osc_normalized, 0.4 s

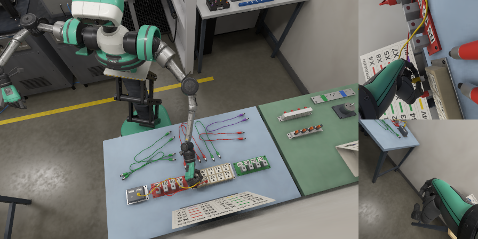R 385 -505 1080, 7 -6 -100, 77 64 1, 14, tips 17 26 106, 17 67 108, 6 43 74, -10 40 66, -21 39 59. L 604 588 908, 40 79 -46, -90 42 -5, 2, tips 16 -34 106, 19 -57 109, 7 -45 62, -10 -43 56, -22 -41 51. Base. Camera 802 542 2021, -46 -12 -88, -20 98 -3

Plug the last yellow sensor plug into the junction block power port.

[0.000, 0.000, 0.000, 0.000, 0.000, 0.000, 0.71, 0.000, 0.000, 0.000, 0.000, 0.000, 0.000, 0.000, 0.000, 0.000, 0.000, 0.000, 0.000, 0.000, 0.000, 0.000, 0.001, 0.002, 0.016, 0.002, 0.007, 0.003, 1.00, 0.000, 0.036, 0.024, -0.006, -0.040, 0.029, 0.000, 0.000, 0.000, 0.000, 0.000, 0.000, 0.000, 0.000, 0.000, 0.000, 0.000, 0.000]
